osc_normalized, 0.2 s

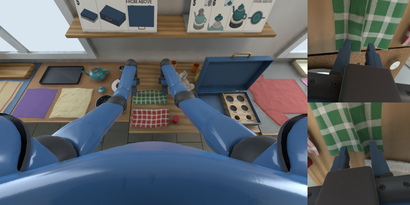R 571 -80 35, -38 0 -93, 93 -1 -38, 40. L 566 150 36, -37 0 -93, -93 0 37, 30. Base. Head 0 63. Camera 94 0 784, 45 0 -89, 0 -100 0

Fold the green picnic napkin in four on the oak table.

[0.032, 0.000, 0.057, 0.000, -0.120, -0.001, -0.07, 0.031, 0.001, 0.055, 0.000, -0.116, 0.000, -0.06, 0.000, 0.000, 0.000, 0.000, 0.000]
